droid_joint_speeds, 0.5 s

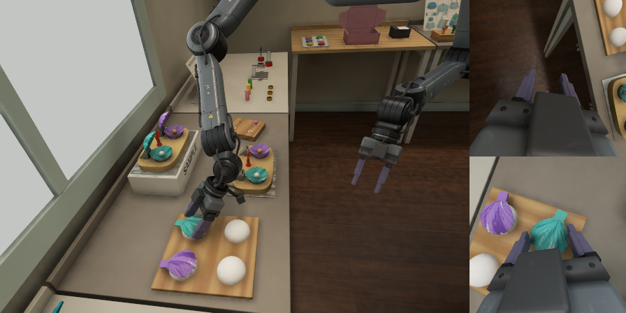R joints 36 43 -77 61 -24 -50 141, 502 -486 44, 31 -52 -80, -86 -51 0, 76. L joints -4 14 -46 102 9 -55 20, 399 -7 139, 51 -28 -81, -37 -92 9, 49. Torso joints 698. Base. Camera 1011 -227 690, -78 -18 -60, -16 98 -8

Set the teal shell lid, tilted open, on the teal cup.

[-0.08, 0.27, 0.20, 0.47, -0.22, -0.06, 0.13, 0.20, 0.00, 0.00, 0.00, 0.00, 0.00, 0.00, 0.00, 0.48, 0.000, 0.000, 0.000, 0.000]
